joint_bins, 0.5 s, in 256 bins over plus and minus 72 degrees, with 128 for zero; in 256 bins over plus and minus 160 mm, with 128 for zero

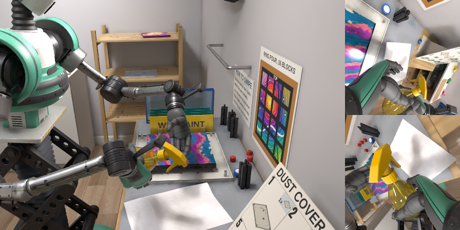R joints -5 35 14 113 85 -92 81, 373 -216 169, -13 98 -15, 39 -9 -92, 79, tips 14 -2 125, 21 91 127, 4 93 126, -12 95 122, -28 91 108. L joints 47 6 -46 78 73 -68 99, 485 -175 201, -32 -94 -8, -41 6 91, 85, tips 15 3 124, 21 -97 125, 4 -97 125, -12 -98 122, -28 -98 106. Torso joints 287. Base. Camera 443 -943 613, 4 92 -39, 100 -5 -2

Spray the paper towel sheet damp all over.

128 128 128 128 128 128 128 169 129 128 128 128 128 128 128 128 128 128 128 128 128 128 128 128 128 128 128 128 128 128 226 128 128 128 128 128 128 128 128 128 128 128 128 128 128 128 128 128 128 128
